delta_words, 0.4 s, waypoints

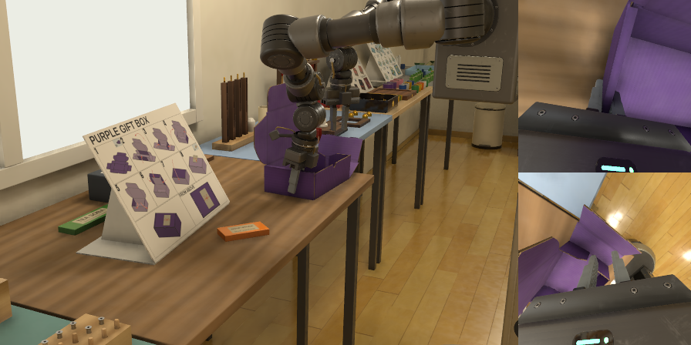R 246 403 1938, -1 100 3, 94 0 34, 26. L 94 520 1672, -18 98 11, 51 0 86, 9. Base. Camera 546, 0 27 96, 100 0 0

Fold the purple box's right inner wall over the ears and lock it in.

R right 18 down 3 away 24 tipaway 5 ccw 18 tipleft 1 close 14 L down 2 tipaway 0 close 3 B500500500
